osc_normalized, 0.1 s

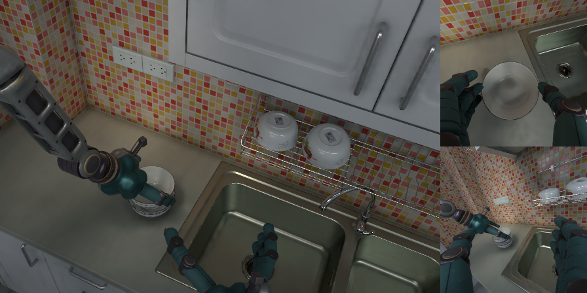R 582 -391 297, 82 57 -8, 53 -80 -27, 202, tips 0 -119 232, 37 116 235, 0 116 235, -37 116 235. L 769 -84 124, 57 -18 -80, -30 -95 0, 145, tips 0 80 238, 37 -104 234, 0 -93 236, -37 -104 234. Camera 66 -541 1156, 66 23 -71, 40 -91 8

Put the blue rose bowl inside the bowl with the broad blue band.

[0.000, 0.000, 0.000, 0.000, 0.000, 0.000, -1.00, 0.000, 0.000, 0.000, 0.000, 0.000, 0.000, 0.000, 0.000, 0.000, 0.000, 0.000, 0.000, -0.003, 0.003, -0.047, 0.000, 0.000, 0.000, -0.29, 0.000, 0.000, 0.000, 0.000, 0.000, 0.000, 0.000, 0.000, 0.000, 0.000, 0.000, 0.000]
